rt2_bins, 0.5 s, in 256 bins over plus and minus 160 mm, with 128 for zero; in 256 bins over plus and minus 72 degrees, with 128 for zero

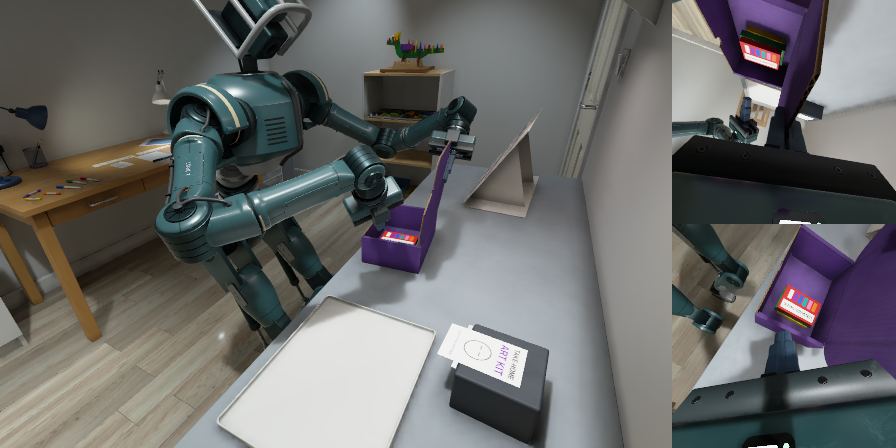R 430 -137 916, -3 58 -81, 75 55 36, 0. L 530 65 970, -5 -76 -65, 100 1 -8, 3. Base. Camera 640 -808 1278, -38 80 -46, 91 41 -3

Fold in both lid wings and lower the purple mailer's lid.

0 159 92 139 158 167 102 255 128 128 128 128 128 128 255 128 128 128
